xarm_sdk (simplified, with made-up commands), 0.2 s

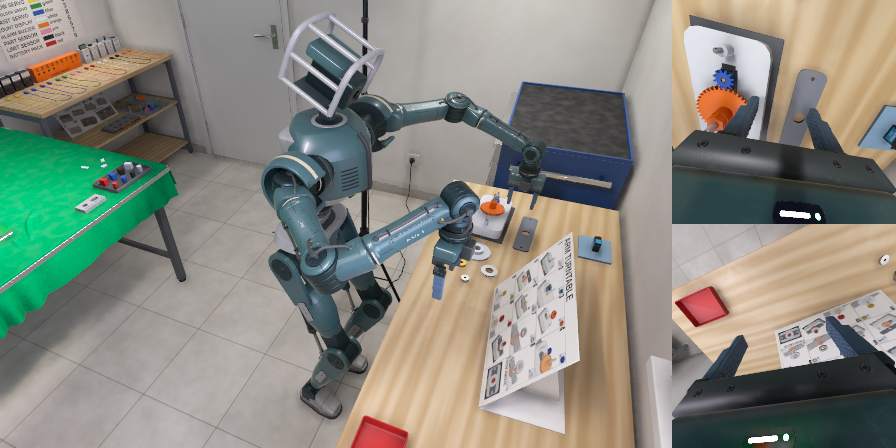R 487 -252 312, 0 0 -100, 0 100 0, 110. L 527 455 88, 0 1 -100, 100 4 0, 67. Base. Camera 669 -993 1037, -42 67 -61, 86 51 -3
right.set_servo_cartesian([487.0, -251.6, 312.0, 179.9, 0.0, -180.0])
right.set_gripper_position(850)
left.set_servo_cartesian([527.3, 454.8, 88.0, -179.8, -0.6, 92.1])
left.set_gripper_position(519)
base.move(0.0, 0.0, 0.0)

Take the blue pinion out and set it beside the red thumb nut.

right.set_servo_cartesian([487.0, -251.9, 311.9, 180.0, 0.0, -180.0])
left.set_servo_cartesian([483.2, 467.9, 91.4, -179.5, -0.2, 92.6])
